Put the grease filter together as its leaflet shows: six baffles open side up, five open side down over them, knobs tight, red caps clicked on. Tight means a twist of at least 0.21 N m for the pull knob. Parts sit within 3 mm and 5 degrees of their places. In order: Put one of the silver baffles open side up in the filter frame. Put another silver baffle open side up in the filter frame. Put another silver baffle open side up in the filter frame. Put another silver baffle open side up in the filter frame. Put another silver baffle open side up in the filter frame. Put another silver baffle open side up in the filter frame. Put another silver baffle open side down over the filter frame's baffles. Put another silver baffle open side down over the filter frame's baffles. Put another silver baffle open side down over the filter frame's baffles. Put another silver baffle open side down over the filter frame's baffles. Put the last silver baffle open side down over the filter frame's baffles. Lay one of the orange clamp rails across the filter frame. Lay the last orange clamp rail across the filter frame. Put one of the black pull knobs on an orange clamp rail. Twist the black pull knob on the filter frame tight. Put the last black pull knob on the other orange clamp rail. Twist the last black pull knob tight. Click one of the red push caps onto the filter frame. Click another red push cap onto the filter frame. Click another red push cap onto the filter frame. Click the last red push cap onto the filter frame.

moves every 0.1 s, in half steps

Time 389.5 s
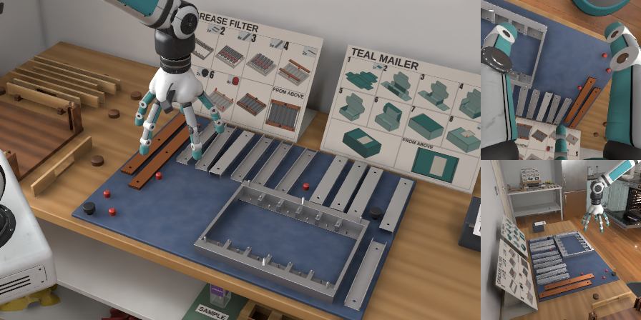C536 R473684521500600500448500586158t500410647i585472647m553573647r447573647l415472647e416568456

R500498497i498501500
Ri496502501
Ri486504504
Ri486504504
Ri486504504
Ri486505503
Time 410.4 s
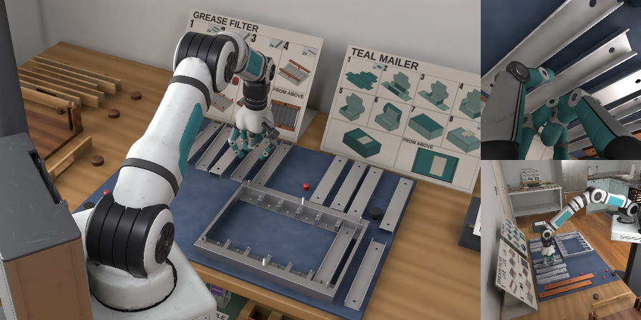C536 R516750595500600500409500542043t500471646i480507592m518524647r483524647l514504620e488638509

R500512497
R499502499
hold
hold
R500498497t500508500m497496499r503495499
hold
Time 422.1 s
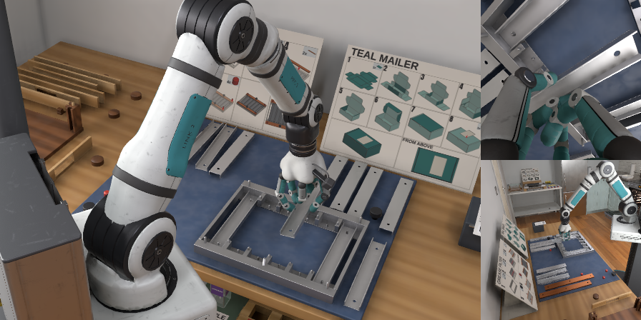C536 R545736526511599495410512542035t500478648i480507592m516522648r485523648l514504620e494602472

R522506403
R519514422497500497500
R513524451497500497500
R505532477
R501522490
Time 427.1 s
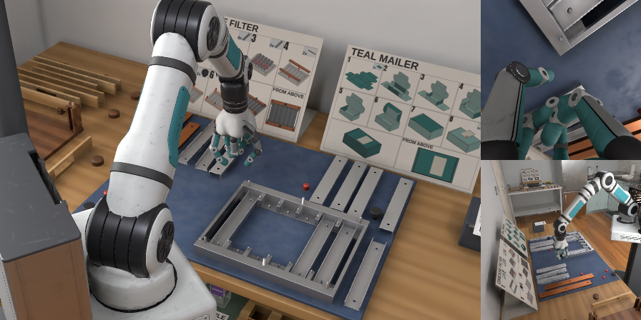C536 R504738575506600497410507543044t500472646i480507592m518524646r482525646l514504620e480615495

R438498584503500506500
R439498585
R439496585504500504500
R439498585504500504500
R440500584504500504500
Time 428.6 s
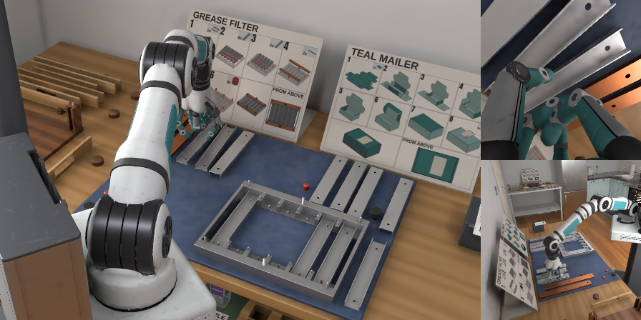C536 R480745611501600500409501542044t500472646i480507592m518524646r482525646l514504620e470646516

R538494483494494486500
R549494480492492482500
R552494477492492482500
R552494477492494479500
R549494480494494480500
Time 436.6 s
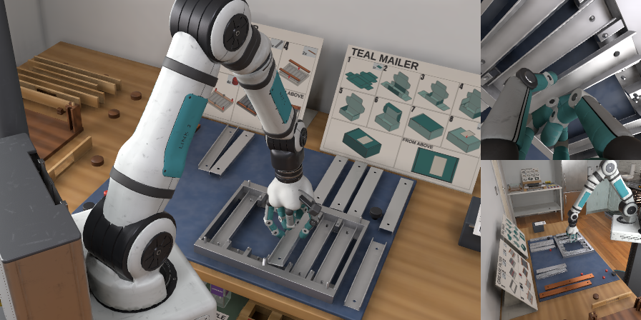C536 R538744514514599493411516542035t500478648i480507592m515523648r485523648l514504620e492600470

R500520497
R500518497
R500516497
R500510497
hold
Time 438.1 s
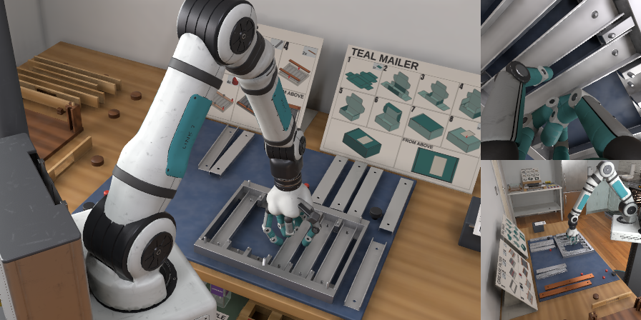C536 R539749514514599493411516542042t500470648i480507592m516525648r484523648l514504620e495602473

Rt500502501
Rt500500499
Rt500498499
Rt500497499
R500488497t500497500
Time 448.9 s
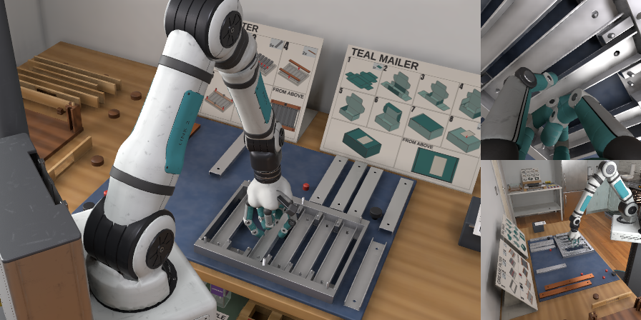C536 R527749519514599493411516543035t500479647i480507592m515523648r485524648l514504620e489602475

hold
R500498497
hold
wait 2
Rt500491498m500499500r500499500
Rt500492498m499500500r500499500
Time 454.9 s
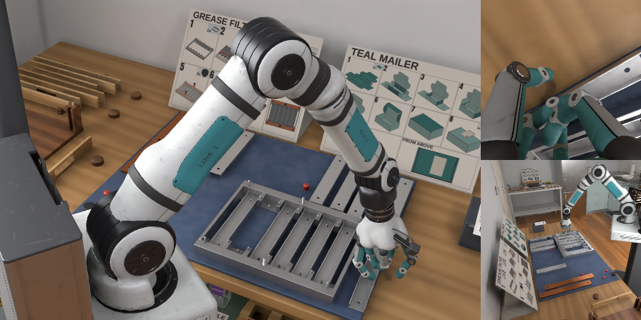C536 R587746489522597490412524540044t500471647i480507592m518524647r482525647l514504620e515609462

R489478500503500508500
R484486502506500514500
R479496502509500520500
R475502504511500524500
R476504505511500524500
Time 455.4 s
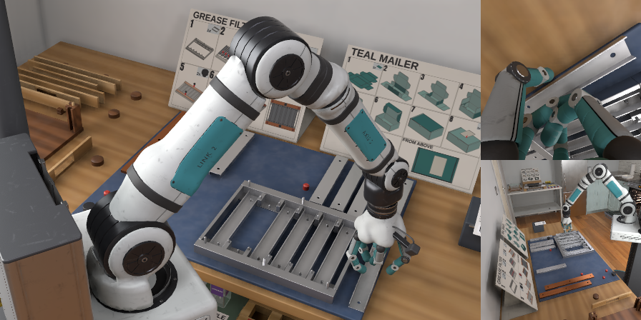C536 R581745490507600497409507541044t500471647i480507592m518524647r482525647l514504620e515608460

R483502503509500520500
R489500500
hold
hold
hold
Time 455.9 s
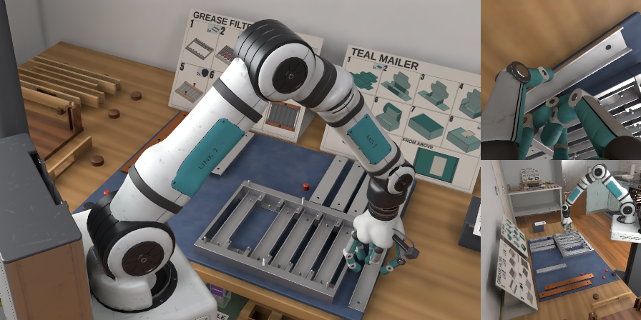C536 R579745491500600500409500541044t500471647i480507592m518524647r482525647l514504620e516609459

R499510499501498501500
R499522499501496501500
R499526499
R499522499
R499512499
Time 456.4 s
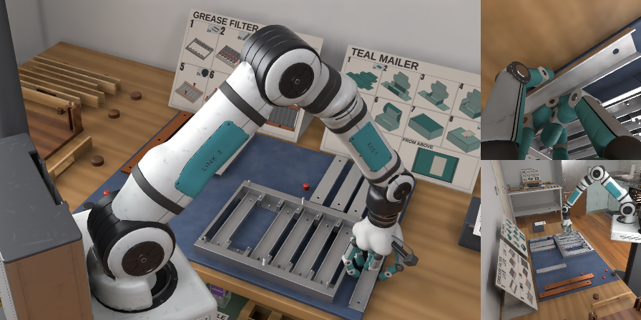C536 R580750491500600501408499540043t500471647i480507592m518524647r482523646l514504620e519611460

hold
Rm500501499r499504501
Rm501502499r499506502
Rr499508502
R496502499m501503499r499510502
Rm501504500r499511502
R493502499m501504502r498511502
Rm500501502
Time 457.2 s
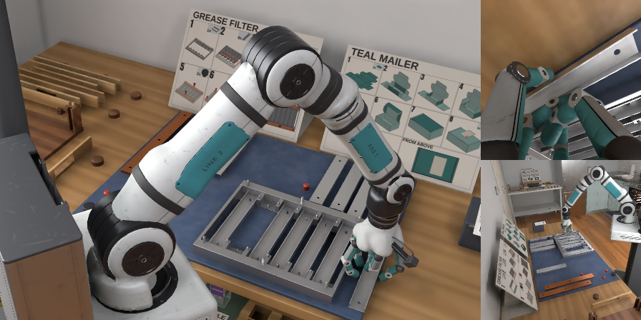C536 R580751491500600501408499540047t500471647i480507592m519527646r482527647l514504620e519612460

Rm498498501r498508501
Rm498496501r498505501
Rt500509499m497494500r498502500
Rm497494500r502495501
Rt500507500
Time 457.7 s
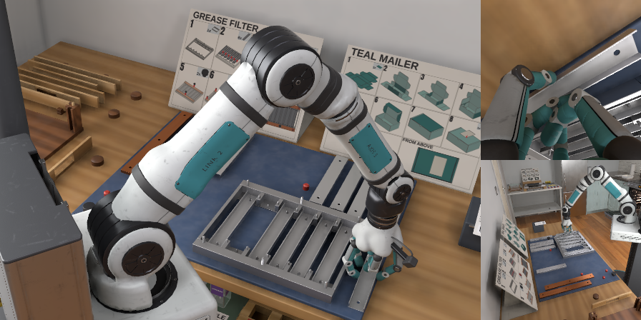C536 R579751491499600501408499540039t500477647i480507592m516523648r482525648l514504620e519612460

Rt500507499m497495498r503496501
Rt500510498m495492497
Rt500514495m494490495r502496500
Rt500516493m494488495
Rt500517491m495488495
Rt500515491m496487494
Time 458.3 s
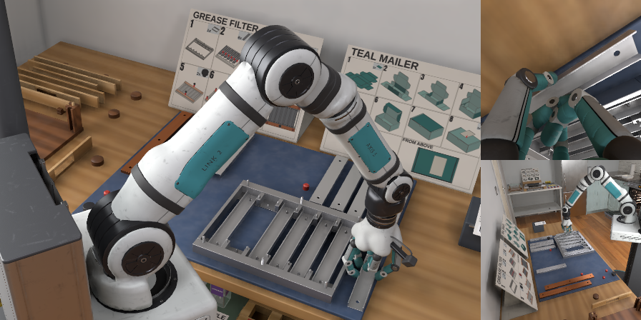C536 R579751491500600501408500540036t500479648i480507592m515523648r483524649l514504620e519612460

hold
hold
hold
hold
R497488497
R497468497
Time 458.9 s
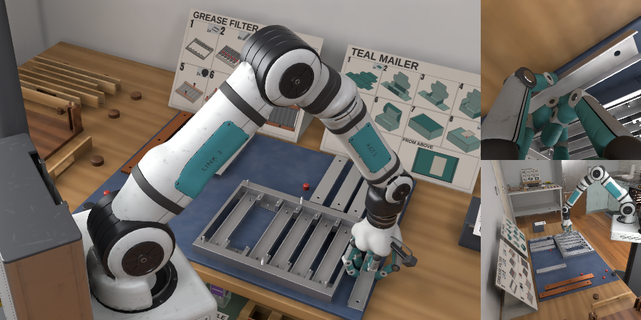C536 R579750491499600501408499540037t500479647i480507592m515523648r483525650l514504620e518611460

R494442500t500501499m499495498
R486426506m498492497r502494499
R454440523m497488496
R421468541500502500500t500505498m497488496r502496500
R403488551t500510496m496489495r502496500
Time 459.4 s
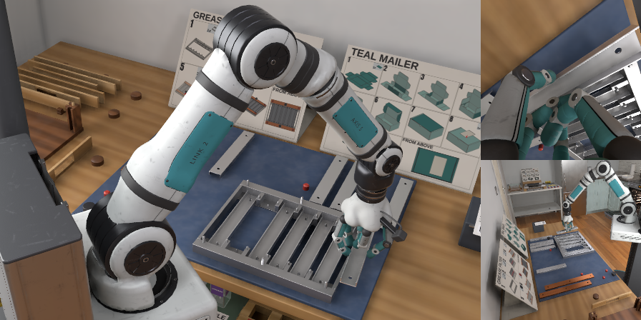C536 R570737496500600501409500540036t500475648i480507592m516520647r484522650l514504620e507602458

R400496551501502501500t500515494m495490495r502496500
R398498550
R398498550501502501500
R398498553t500506497m497499499
R400498551500502503500t500508496m496498499r502495499
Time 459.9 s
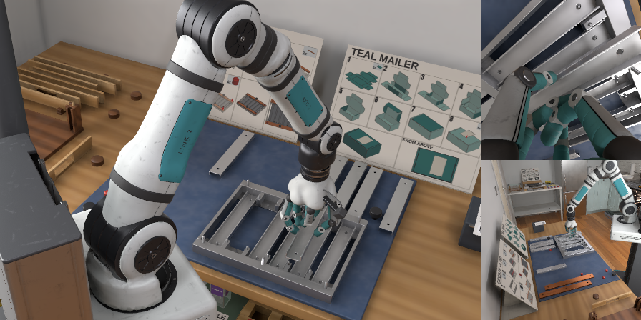C536 R543736510500600501409500542036t500477648i480507592m516521647r485524651l514504620e494597463

R400498551t500511494m495496498
R401500550503502503500t500513492m495493497
R414506542t500514492m496489496r503494499
R433514533501502501500t500515492m498486495r503494499
R460528520
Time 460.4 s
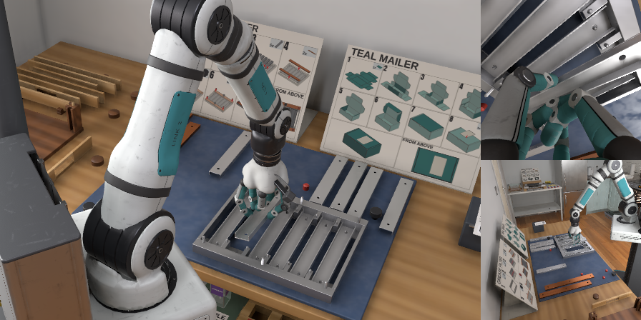C536 R519738523499600501410499543036t500480646i480507592m514524648r484525653l514504620e485597468

R480534509
R494524500t500500501m499494498
Rt500499502m498491496r502493499
Rt500500502m498489495r502494499
Rt500504500m497487495
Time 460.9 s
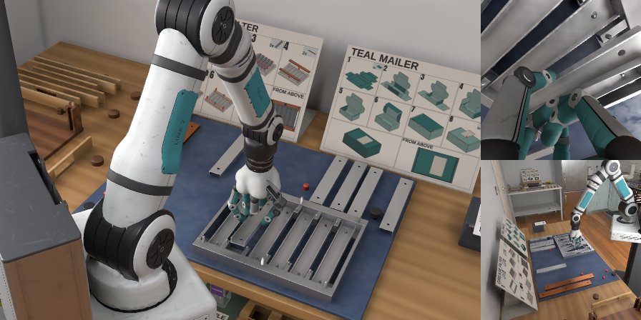C536 R517743524499600501410499544036t500475649i480507592m515520647r486523653l514504620e486599471

R499498499503500500500t500510496m496488495
R494500500513502495500t500515492m495491496r502496500
R490500499522502491500
R491506497520502491500
R497514497t500507496m499500500
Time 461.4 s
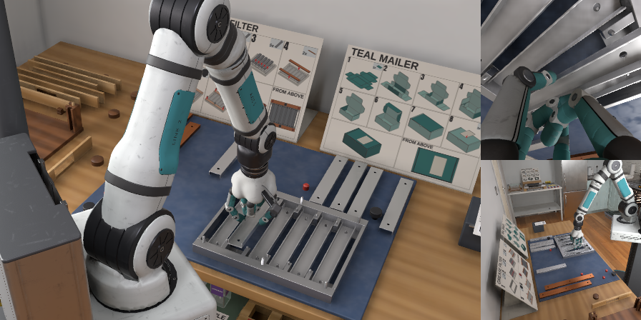C536 R516744525504599512411498545034t500477648i480507592m515521647r486523654l514504620e485597469

R499520499503500500500t500509495m499499500
R499520499t500512493m499497499
R500512497t500514492m498494497r503494499
Rt500515492m497490496
Rt500516492m497487495
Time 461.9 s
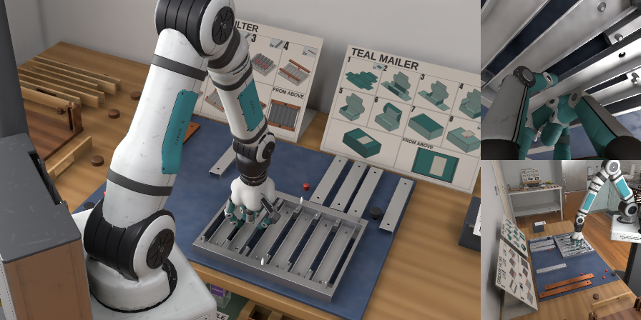C536 R516748525504599514411497545035t500480646i480507592m515524648r487524655l514504620e486599471

hold
Rt500492500m499500500r493502500
Rt500491498r490500500
Rt500493497r488499500
Rt500493498m500501500r489499499
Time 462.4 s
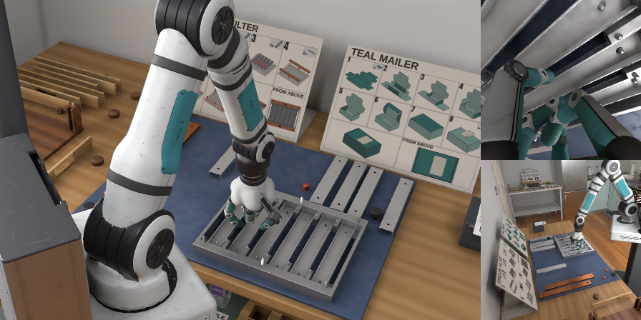C536 R516748525504599514411497545043t500472644i480507592m515523648r477523655l514504620e486599471

Rt500499501m501502500r497505499
Rt500502502r501508499
Rm502503501r502509500
Rm502503501r505511499
hold
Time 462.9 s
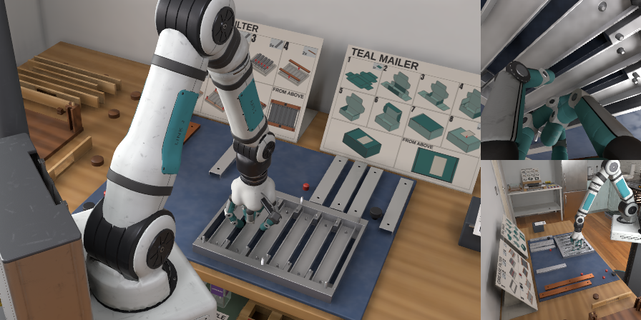C536 R516748525504599514411497545045t500473645i480507592m516525648r477526652l514504620e486599471

Rm502502501r505511499
Rm501501501r505511498
Rm500500501
Rm498499501r503510498
R496498496
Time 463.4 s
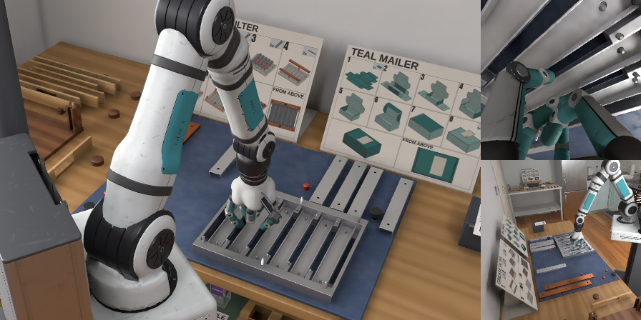C536 R516748525504599514411497545044t500473645i480507592m516524649r482530648l514504620e486598471

R496490496
R497476497m500500498r499491497
R506460500r498487497
R519450504t500499501m502501498r499490498
R551462512497500500500r500498500
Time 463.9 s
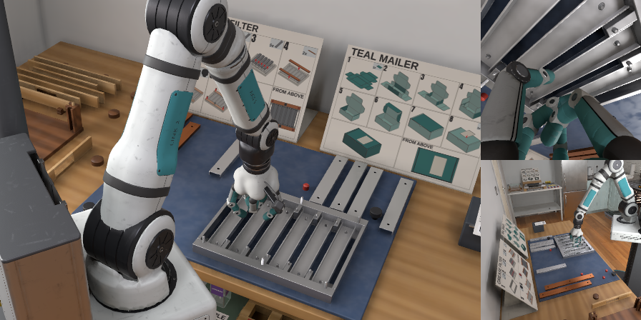C536 R518739526504599514411498545041t500473646i480507592m516524647r481523646l514504620e484596466

R584480521496498502500t500499501m502501499r501501501
R603494528496498502500
R606498528494500500500m501500500
R604498526494500500500m501500500
R604498526
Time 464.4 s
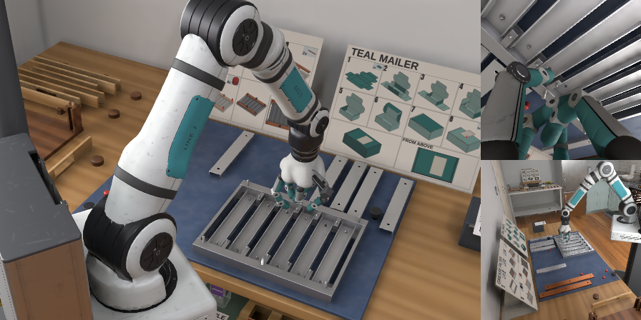C536 R545738533502600509410498544043t500472646i480507592m517525647r482524647l514504620e496603472

R604498526497498500500
R604498526496498499500
R604498526496500499500
R604496526497500500500
R604496526496500502500
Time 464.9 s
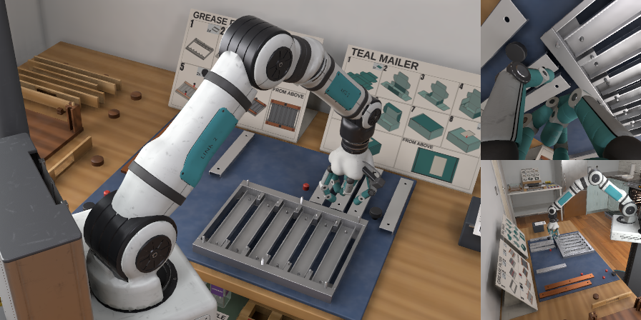C536 R573738541501600505410499543043t500472646i480507592m518525646r482524647l514504620e511616479

R603498528496498502500
R600500528496498499500
R597498525496500499500
R587502521
R577510520499500499500
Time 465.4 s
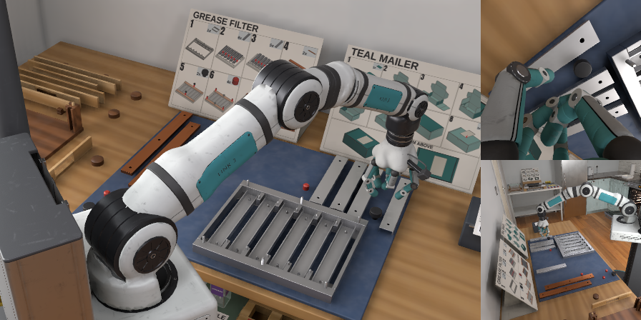C536 R599739548500600501409500542043t500472646i480507592m518525646r482524647l514504620e525638485

R557520515499498499500
R531530507
R511528502
hold
R500502497
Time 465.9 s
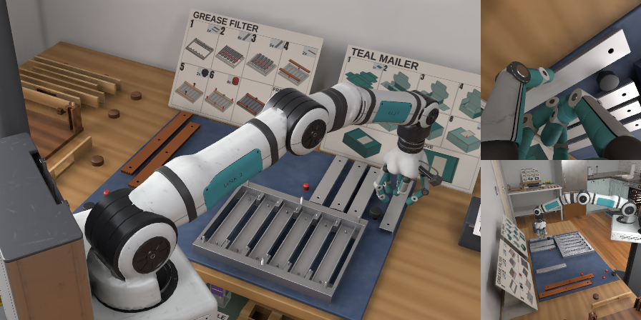C536 R605745550500600500409500542043t500472646i480507592m518525646r482524647l514504620e529654487

hold
hold
hold
R497508497
R496520499
R497524500
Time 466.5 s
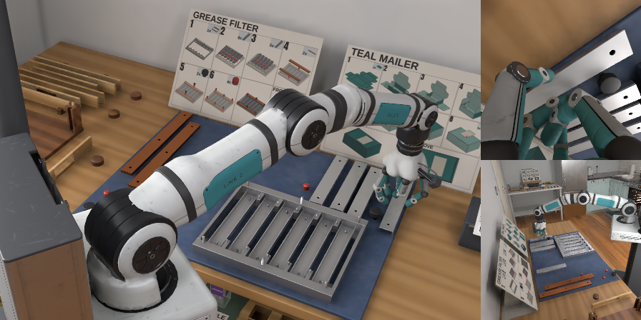C536 R605747550500600500409500542043t500472646i480507592m518525646r482524647l514504620e530654487

R500520500
R498512496
hold
hold
hold
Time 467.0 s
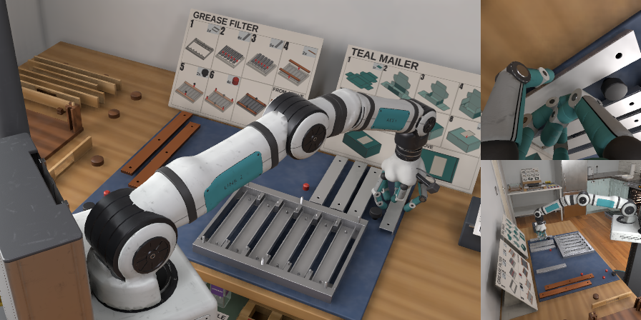C536 R605750550500600500409500542043t500472646i480507592m518525646r482524647l514504620e530656487

R499498499
hold
Rt500508500m497495500r503495500
hold
Rt500507500r503496500
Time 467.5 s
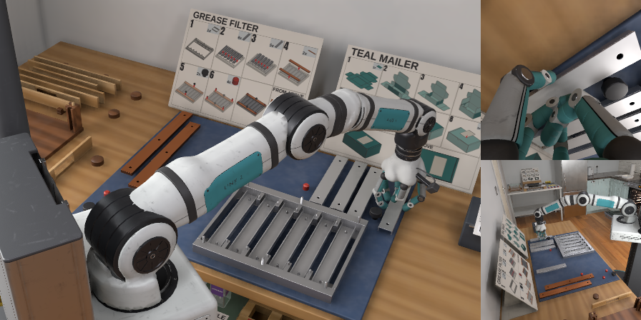C536 R605750550500600500409500542037t500476648i480507592m516523647r484523647l514504620e530656488

Rt500508498m496495499r504495499
Rt500512496m495493498r505493498
Rt500515494m495492498r505492497
Rt500518492m496491497r505490496
Rt500520490m496488496r505488495
Rt500520489m496487494
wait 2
R500486497
R498468496
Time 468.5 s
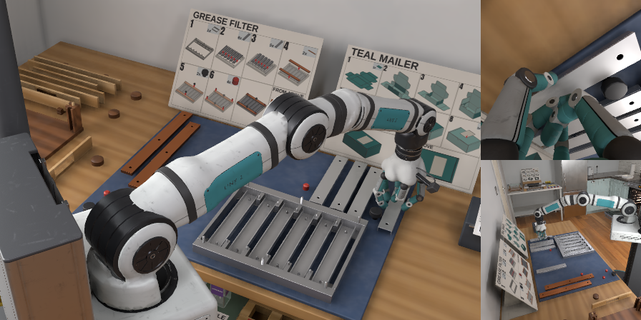C536 R605750550500600500409500542035t500479648i480507592m515523648r486523648l514504620e530656488

R497444494
R491432489
R475442477
R458466460
R445480451499500499500
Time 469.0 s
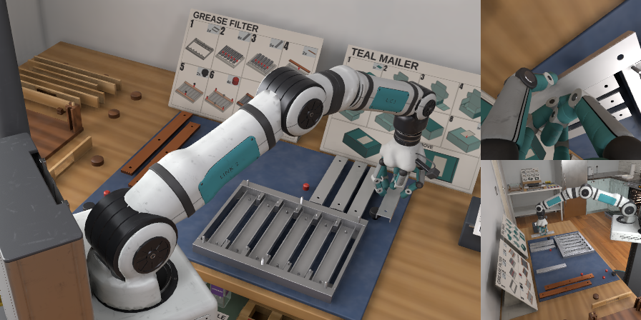C536 R600737546501600500409500542035t500479648i480507592m515523648r486523648l514504620e526639484

R433490440497500497500
R426494433498500496500
R420498428498500496500
R418498426497500497500
R418498426497500497500
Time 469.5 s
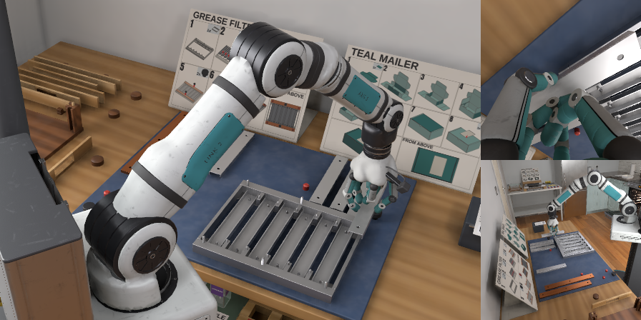C536 R578736526505600499409505542035t500479648i480507592m515523648r486523648l514504620e511612473

R418498426
R418498426497500497500
R421500429
R430506437497500497500
R445514448
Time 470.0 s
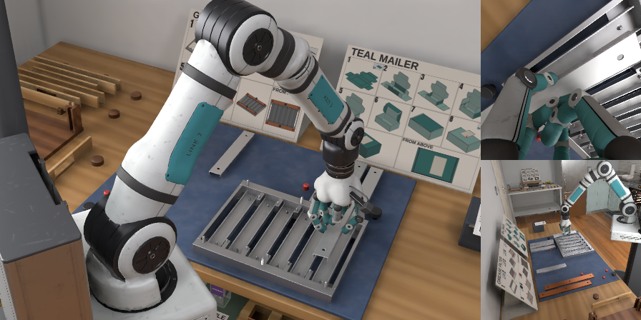C536 R560737510508600497409508542035t500479648i480507592m515523648r486523648l514504620e501602465

R465524467
R484528485
R494518495
R498506496
hold
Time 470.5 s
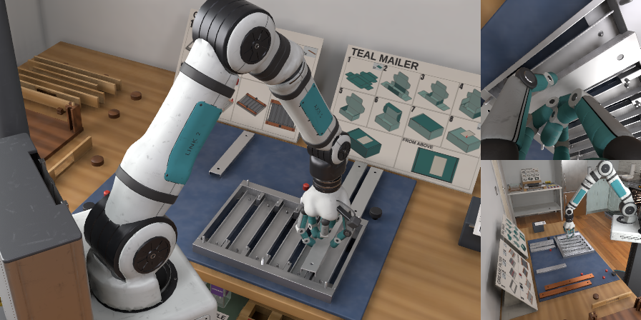C536 R555742506508600497409509542035t500479648i480507592m515523648r486523648l514504620e501602465

hold
R500506497501502499500
R500516494
R500520494501502499500
R500518497
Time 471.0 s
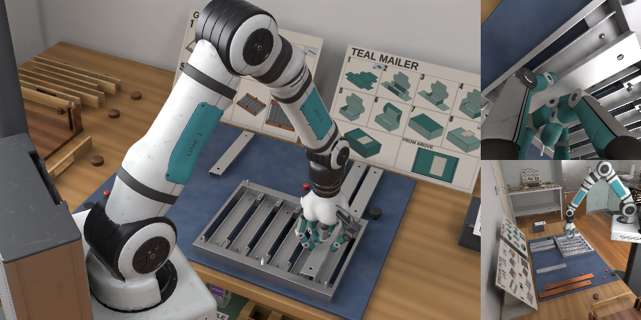C536 R555745505509600497410509543035t500479648i480507592m515523648r486523648l514504620e502603466

R499512499
hold
hold
hold
Rt500492498m502503500r498503500
Rm503505500r497505500
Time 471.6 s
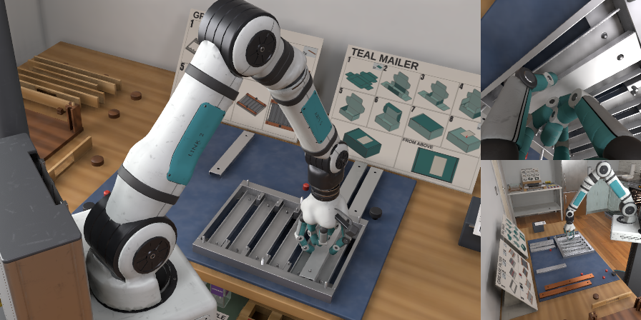C536 R555747506509600497410509543038t500476646i480507592m516524648r485524648l514504620e503604467

Rt500492498m504506500r496506500
Rt500490499m503503500r497503500
R500498497t500496501m501499499r499499499
Rt500500501m499497499r500497499
Rt500504501
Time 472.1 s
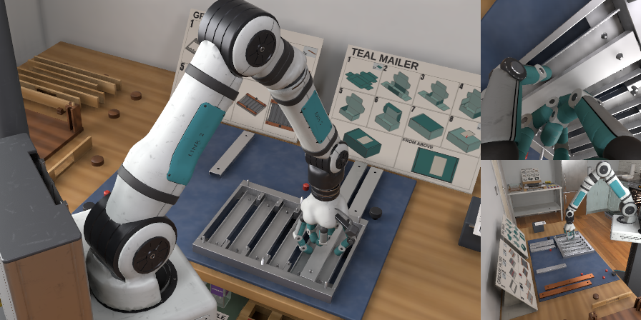C536 R555747506509600497410509543049t500467646i480507592m518526647r482527647l514504620e503604467

hold
Rt500502500
hold
Rt500501500
hold
R500496497
R500488497
R499476499
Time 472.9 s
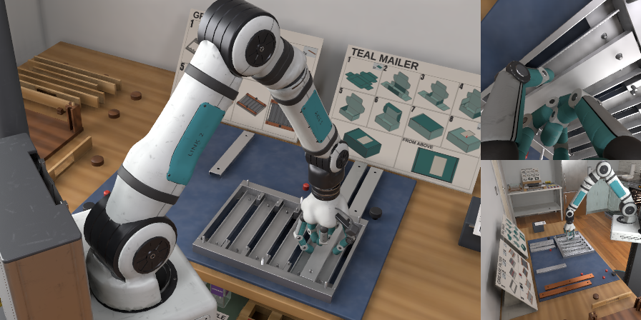C536 R555746506509600497410509543044t500472646i480507592m518525647r482526647l514504620e502602466

R500462506
R502456518
R507468551500500503500
R511484582502500504500
R516496600502500504500
